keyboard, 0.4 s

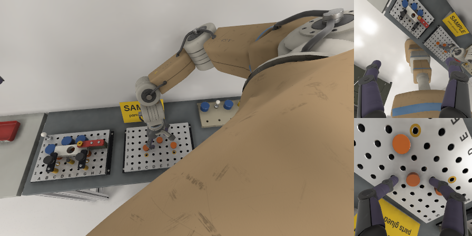R -77 683 282, 0 100 0, -63 0 -78, 61, tips 0 -38 146, 0 40 146. L -342 195 129, 0 100 0, 66 0 75, 126, tips 0 75 146, 0 -74 147. Base. Head -49 60. Camera 722, 0 87 50, 100 0 0

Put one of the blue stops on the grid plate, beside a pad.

R> d4 r16 w3 x2 index 0 -7 0
